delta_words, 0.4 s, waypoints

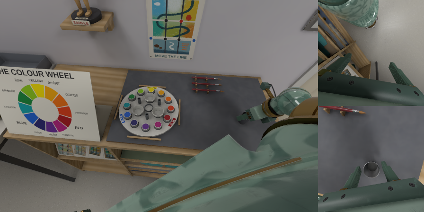R 384 549 330, -12 94 32, 94 1 34, 59. L -328 722 -56, -3 99 10, -77 4 -63, 110. Base. Head -30 55. Camera 1428, 0 82 57, 100 0 0

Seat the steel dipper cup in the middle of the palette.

R down 2 close 40 L right 0 B500500500 E501500
